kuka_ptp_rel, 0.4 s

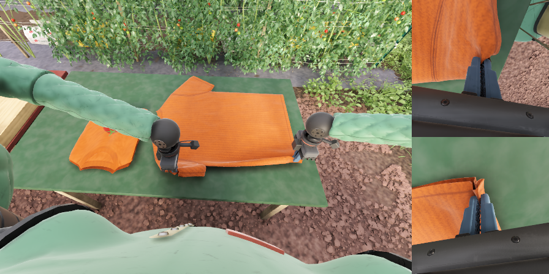R joints 86 62 -121 124 71 -65 -29, 534 -318 49, -8 -1 -100, -99 -9 8, 4. L joints 81 51 -118 141 63 -73 10, 397 168 97, -9 -1 -100, -99 -9 9, 3. Torso joints 794. Base. Head 8 56. Camera 132 8 741, 55 8 -83, 14 -99 0

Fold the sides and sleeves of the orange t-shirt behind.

R: PTP_REL {A1 1.22, A2 -1.76, A3 1.00, A4 -2.97, A5 8.03, A6 -3.39, A7 -4.12}
R: GRIP(0.9)
L: PTP_REL {A1 3.52, A2 0.75, A3 3.10, A4 -3.68, A5 12.14, A6 -0.08, A7 -7.68}
L: GRIP(0.3)
